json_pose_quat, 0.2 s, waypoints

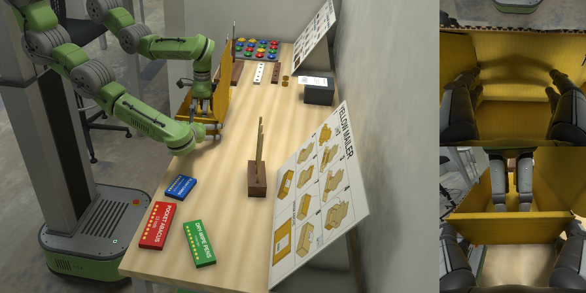R 527 -88 879, -2 91 -42, 100 2 0, 126, tips 18 -84 137, 18 83 140, -18 78 143, -18 -84 140. L 527 -8 880, 2 -1 -100, -2 100 -1, 119, tips 18 71 147, 18 -64 149, -18 -65 149, -18 71 147. Base. Camera 800 -1158 1583, -15 80 -58, 98 19 2
{"right": {"position": [0.527, -0.088, 0.879], "rotation": [0.384, -0.589, -0.602, -0.379], "gripper": 0.126, "thumb": [0.018, -0.084, 0.137], "index": [0.018, 0.083, 0.140], "middle": [-0.018, 0.078, 0.143], "ring": [-0.018, -0.084, 0.140]}, "left": {"position": [0.527, -0.008, 0.880], "rotation": [0.010, -0.011, 1.000, -0.004], "gripper": 0.119, "thumb": [0.018, 0.071, 0.147], "index": [0.018, -0.064, 0.149], "middle": [-0.018, -0.065, 0.149], "ring": [-0.018, 0.071, 0.147]}, "base": [0.000, 0.000, 0.000]}

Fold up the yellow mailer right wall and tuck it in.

{"right": {"position": [0.525, -0.084, 0.874], "rotation": [0.385, -0.590, -0.603, -0.373], "thumb": [0.019, -0.069, 0.143], "index": [0.018, 0.052, 0.151], "middle": [-0.018, 0.033, 0.150], "ring": [-0.018, -0.034, 0.150]}, "left": {"position": [0.527, -0.013, 0.890], "rotation": [0.089, 0.007, 0.996, -0.001], "gripper": 0.126, "index": [0.018, -0.090, 0.137], "middle": [-0.018, -0.090, 0.138], "ring": [-0.018, 0.070, 0.147]}}
